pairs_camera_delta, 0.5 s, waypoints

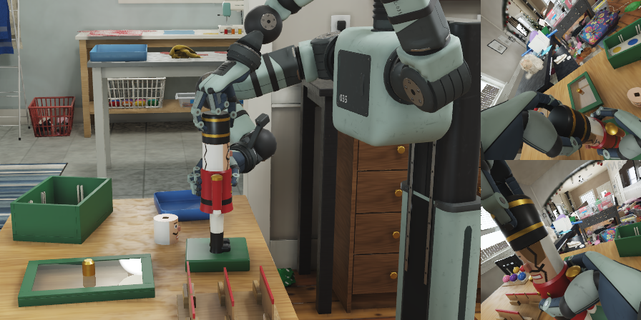R -45 41 1342, 6 48 -88, -100 1 -6, 51, tips 12 8 104, 17 71 106, 3 72 105, -11 72 102. L -45 -67 1315, 1 97 25, 84 -14 53, 45, tips 12 -10 104, 20 -68 105, 5 -68 105, -8 -36 47. Base. Camera 530, 0 -97 -25

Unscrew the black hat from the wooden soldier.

R: position x=+0 y=+0 z=+0 rotation rx=+0.6 ry=-0.6 rz=+0.0 grip=-15 thumb thumb_x=+1 thumb_y=+32 thumb_z=-8 index index_x=+0 index_y=-19 index_z=-2 middle middle_x=+0 middle_y=-11 middle_z=-2 ring ring_x=+1 ring_y=-5 ring_z=+1 | L: position x=+0 y=+0 z=+2 rotation rx=-0.5 ry=-34.2 rz=-8.6 grip=-14 thumb thumb_x=+1 thumb_y=-2 thumb_z=+0 index index_x=+0 index_y=+1 index_z=+0 middle middle_x=+0 middle_y=+1 middle_z=+0 ring ring_x=+0 ring_y=+0 ring_z=+1 | base forward=+0 left=+0 turn_left=+0.0
